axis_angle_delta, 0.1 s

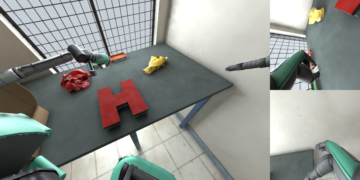R 493 -177 236, 67 30 -68, 40 -92 0, 96, tips 15 -12 123, 21 106 124, 4 106 125, -13 107 122, -28 104 102. L 587 453 67, 33 47 -82, -82 57 0, 6, tips 15 -32 124, 16 -60 125, 6 -45 64, -10 -42 57, -22 -42 51. Base. Head 22 36. Camera 186 33 407, 58 31 -75, 37 -93 -9

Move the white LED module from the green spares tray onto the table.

right position: 0.0 0.0 0.0
left position: -3.8 -3.9 0.0; rotation: -0.17 0.43 0.89 1.1; gripper: 0.0; thumb: 0.1 -1.4 -0.4; index: 0.2 1.4 -0.5; middle: 0.0 0.0 -0.1; ring: -0.1 -0.1 -0.1; little: 0.0 0.0 0.0
base: 0.0 0.0 0.0
